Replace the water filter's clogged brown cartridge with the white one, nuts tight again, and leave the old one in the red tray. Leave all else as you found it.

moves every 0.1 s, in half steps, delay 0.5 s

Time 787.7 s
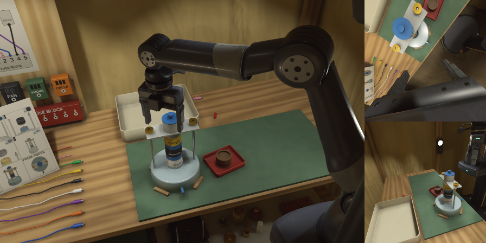C540 R478651428500600500592500460090e554578391

hold
hold
hold
hold
hold
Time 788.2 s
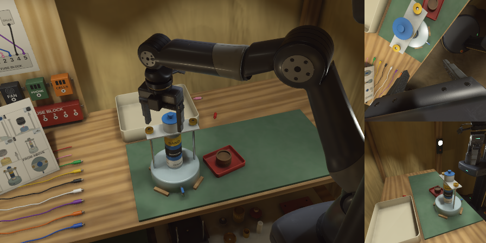C540 R478651428500600500592500460090e554578391

done
